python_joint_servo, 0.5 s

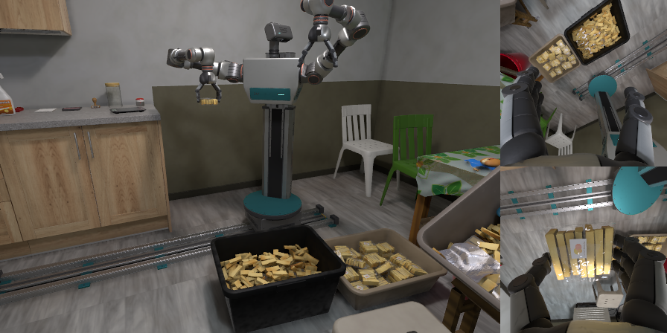R joints 116 59 -105 117 -75 91 107, 420 -271 1030, 0 0 -100, -64 77 0, 90, tips 0 -57 145, 23 50 147, 0 50 147, -23 50 146. L joints 140 39 -121 86 126 -97 129, 589 340 1215, 0 0 -100, 0 -100 0, 126, tips 0 76 145, 23 -74 147, 0 -74 147, -23 -74 147. Torso joints 645. Base. Camera 1906 508 1205, -89 -32 -33, -34 94 0
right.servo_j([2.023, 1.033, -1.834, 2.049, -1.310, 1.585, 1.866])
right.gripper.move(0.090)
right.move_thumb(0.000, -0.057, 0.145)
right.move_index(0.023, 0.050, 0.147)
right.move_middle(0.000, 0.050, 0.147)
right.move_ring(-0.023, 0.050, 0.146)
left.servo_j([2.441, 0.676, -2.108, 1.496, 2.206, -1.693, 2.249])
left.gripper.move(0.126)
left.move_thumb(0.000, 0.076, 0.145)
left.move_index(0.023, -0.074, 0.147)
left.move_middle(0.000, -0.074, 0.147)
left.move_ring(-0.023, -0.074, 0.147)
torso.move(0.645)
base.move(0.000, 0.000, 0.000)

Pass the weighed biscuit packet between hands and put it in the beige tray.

right.servo_j([2.021, 1.032, -1.835, 2.044, -1.311, 1.583, 1.861])
right.gripper.move(0.075)
right.move_thumb(0.000, -0.047, 0.145)
right.move_index(0.023, 0.046, 0.147)
right.move_middle(0.000, 0.045, 0.146)
right.move_ring(-0.023, 0.045, 0.147)
left.servo_j([2.435, 0.670, -2.109, 1.487, 2.206, -1.695, 2.245])
base.move(-0.016, 0.018, 0.054)
